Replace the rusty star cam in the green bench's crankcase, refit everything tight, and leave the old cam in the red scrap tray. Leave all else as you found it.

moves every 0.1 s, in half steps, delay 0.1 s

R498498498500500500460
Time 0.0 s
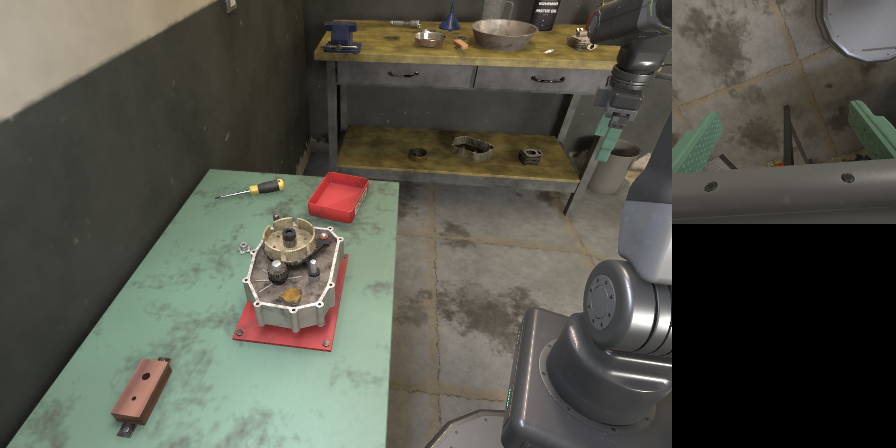C540 R639604439500600500457500410110e607501364

R480500495500502500460
R451502489500504500460
R423504482500506500460
R405506476500506500471
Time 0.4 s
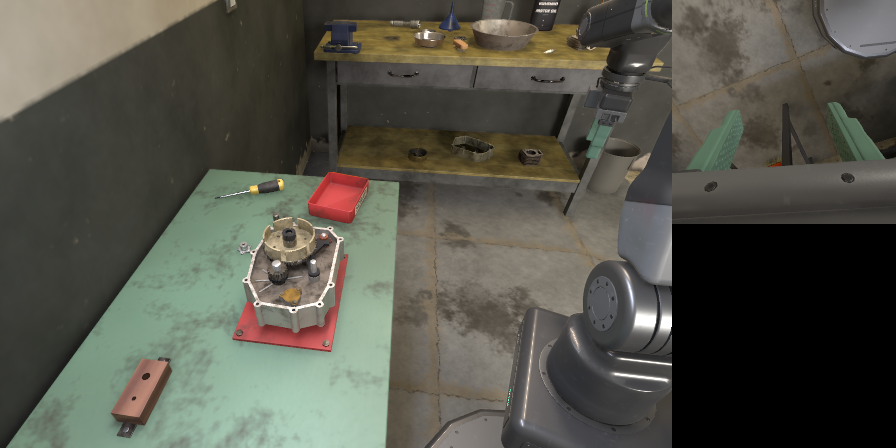C540 R629605437500600500454500411070e604500360

R397506474500506500500
R397506474500506500500
R397506476500506500500
R397508476500506502500
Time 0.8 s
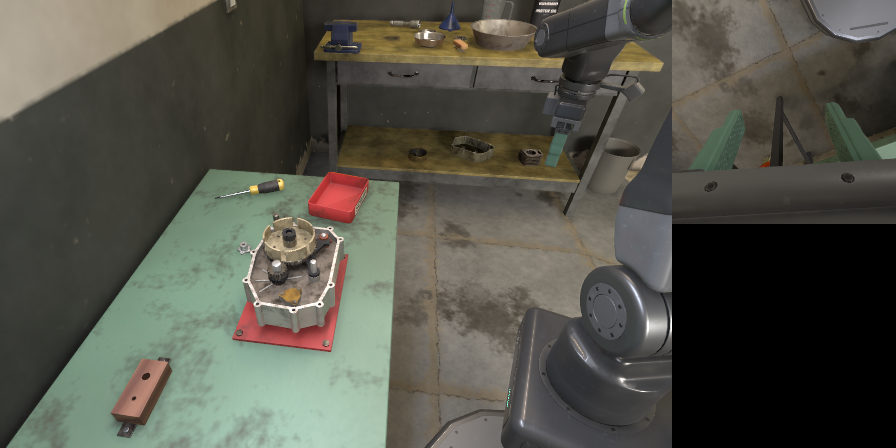C540 R606606432501600500450500413070e599499354

R395506476500506502500
R395506474500508502500
R395506474500508502500
R397508476500506502500
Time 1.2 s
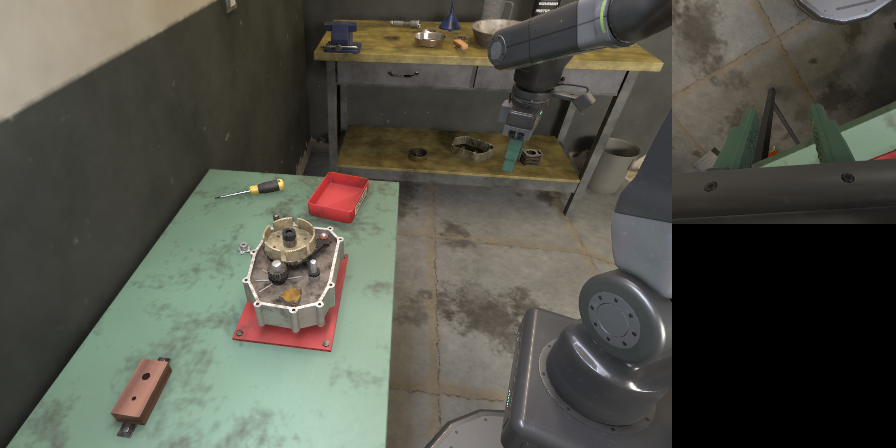C540 R583608426500600500445500416044e595498350

R397508476500506502500
R395506476500506500500
R395506476500506500500
R397508476500506502500
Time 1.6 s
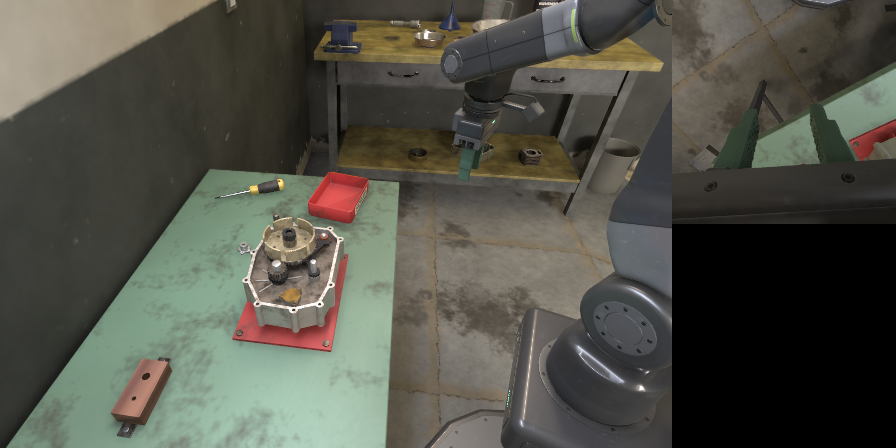C540 R560610421501600500442501419044e589499351

R397506476500506502500
R395506478500506502500
R395508478500506502500
R397508476500506502500
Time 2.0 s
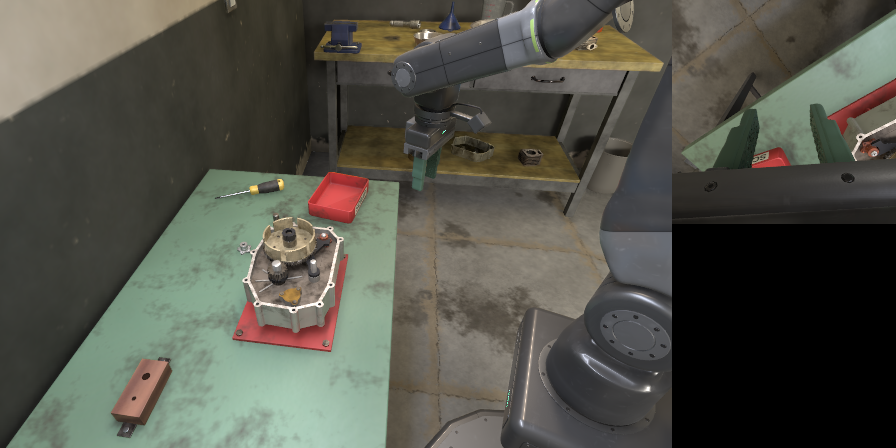C540 R537611416501600500438501422044e580501353

R397506476500506502500
R397506476500506502500
R397508476500508500500
R397506476500508500500
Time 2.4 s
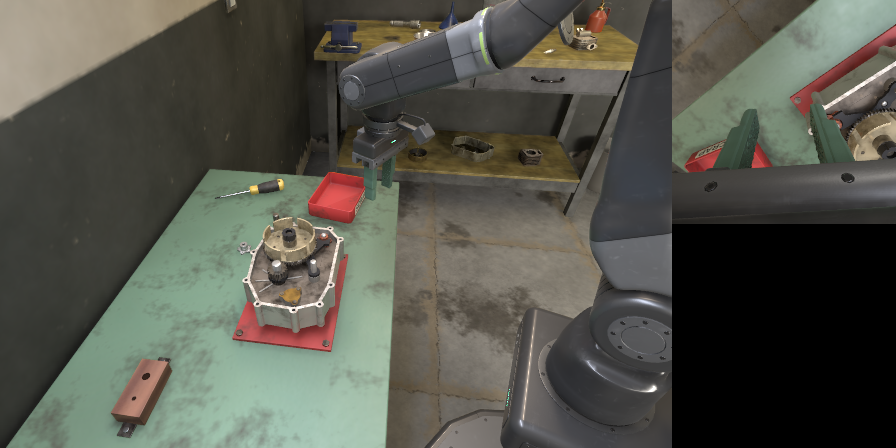C540 R514613411501600500434501425044e568504355

R397506476500506502500
R399506476500506502500
R399506476500506502500
R399506476500506502500
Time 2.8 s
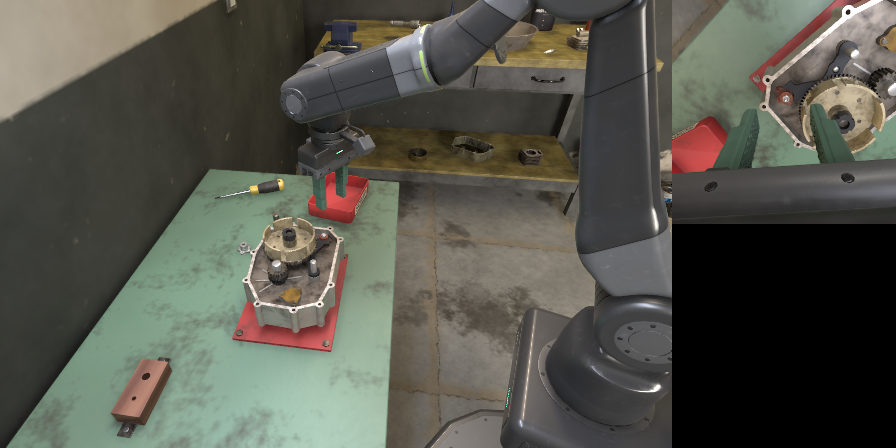C540 R488615405500600500430501429044e554510356

R413506479500506502500
R433504484500506502500
R459502490
hold
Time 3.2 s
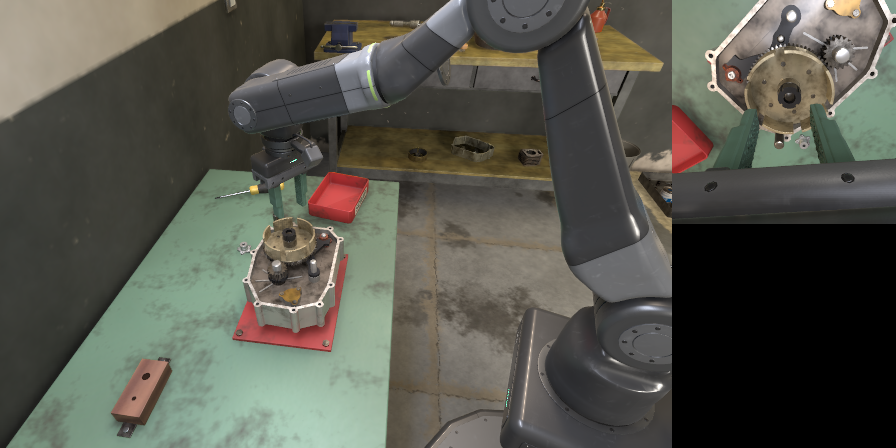C540 R475616403500600500427500431044e544516356

hold
hold
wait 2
R502496500
hold
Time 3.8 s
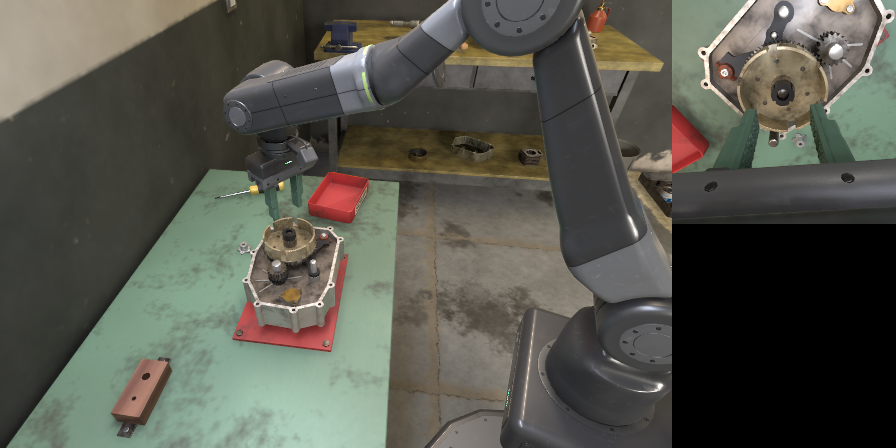C540 R475616403500600500427500431044e545516356

hold
R502502498500504500500
R502512500500514500500
R500524500500526500500
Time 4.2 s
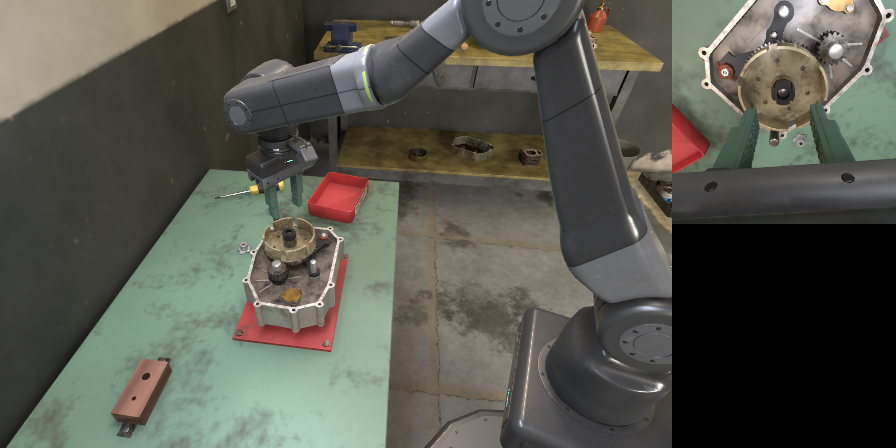C540 R475616403500600500425500433044e544516357

R500528502500532500500
R502526500500536500500
R502516500500560500500
R502506500500586500500
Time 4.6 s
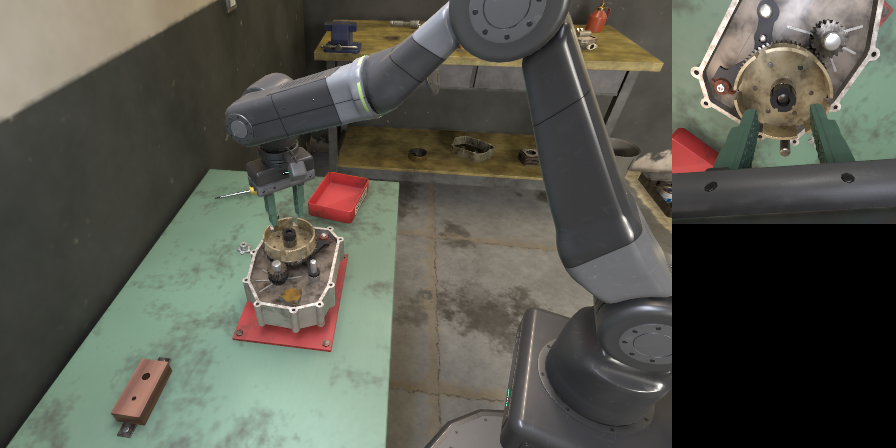C540 R475622403500600500410500457044e542518358

R502502500500596500500
R502500498500600500500
R502500498500600500500
R502502498500600500500
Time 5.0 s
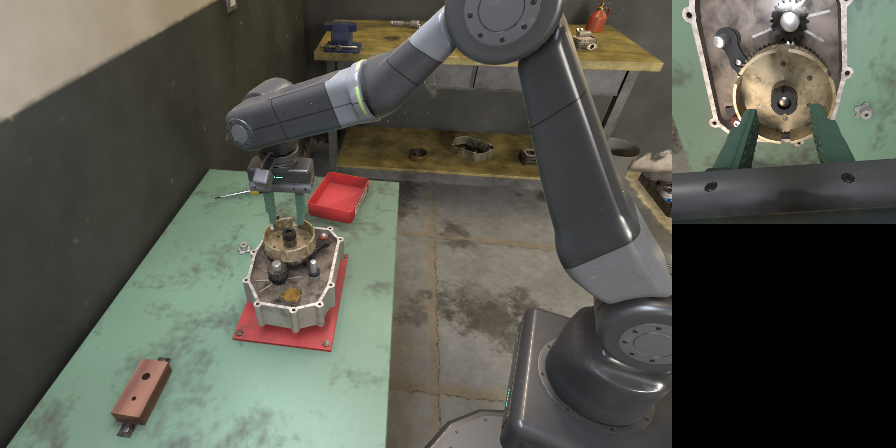C540 R475623403500600500407500538044e541518358

R502502500500600500500
R502502500502600500500
R502502500502600500500
R502502498500600502500
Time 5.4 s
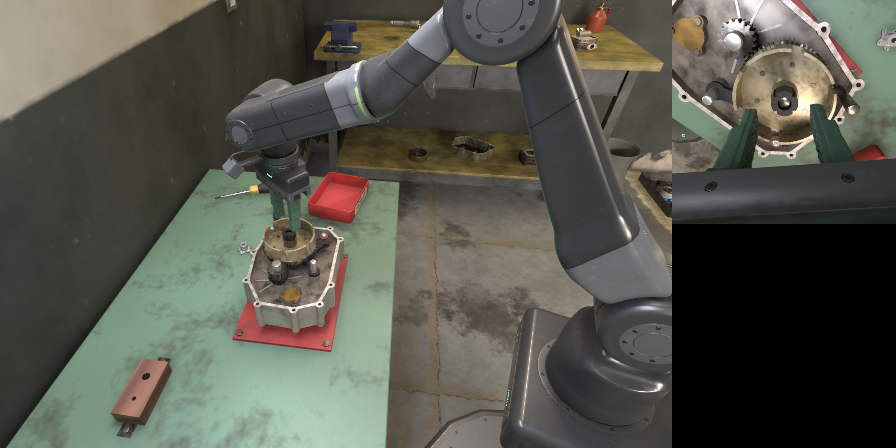C540 R475624403501600500451500587044e541518358

R502500498500600502500
R502500500500592500500
R500500500500556500500
R500500500500520500500
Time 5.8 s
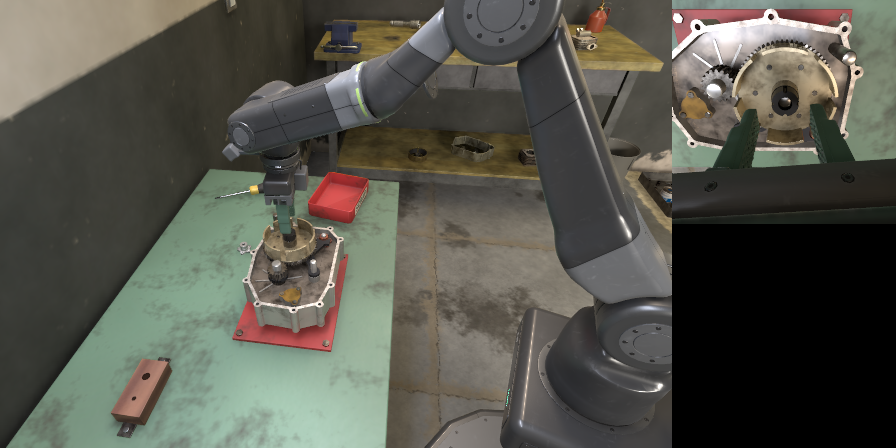C540 R475624403500600500519500598044e541518358

R502498498
hold
hold
hold
R500518500
